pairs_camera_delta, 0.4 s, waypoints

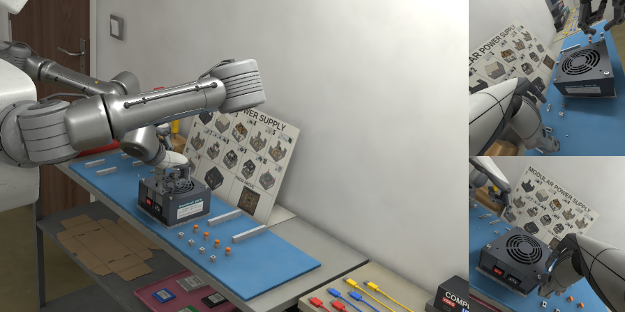R -168 90 1716, -3 85 53, 76 -33 57, 6, tips 17 35 122, 18 67 124, 7 48 76, -11 44 71. L -244 1 1954, -9 91 40, -98 -14 10, 54, tips 11 -3 134, 16 -99 135, 7 -47 80, -11 -44 71. Base. Camera 922, 9 -91 -41

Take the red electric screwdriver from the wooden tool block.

R: position x=+1 y=-4 z=-2 rotation rx=-0.1 ry=+0.0 rz=+0.0 grip=+1 thumb thumb_x=+0 thumb_y=+0 thumb_z=+0 index index_x=+0 index_y=+0 index_z=+0 middle middle_x=+0 middle_y=+0 middle_z=+3 ring ring_x=+0 ring_y=+0 ring_z=-1 | L: position x=+0 y=+0 z=+0 grip=-1 thumb thumb_x=+0 thumb_y=+0 thumb_z=+0 index index_x=+0 index_y=+0 index_z=+0 middle middle_x=+0 middle_y=+0 middle_z=+0 ring ring_x=+0 ring_y=+0 ring_z=+0 | base forward=+0 left=+0 turn_left=+0.0
